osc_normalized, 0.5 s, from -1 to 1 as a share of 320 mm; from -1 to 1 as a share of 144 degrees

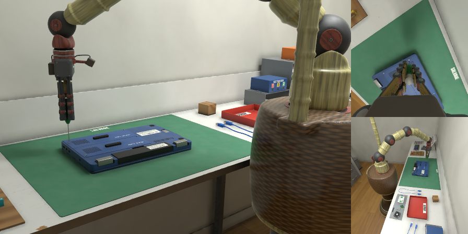R 604 511 133, 0 0 -100, 88 -47 0, 13. Base. Camera -498 965 448, 74 -61 -27, -63 -78 2

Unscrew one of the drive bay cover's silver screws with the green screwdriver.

[0.000, 0.007, -0.001, 0.000, 0.002, 0.433, 1.00, 0.000, 0.000, 0.000]
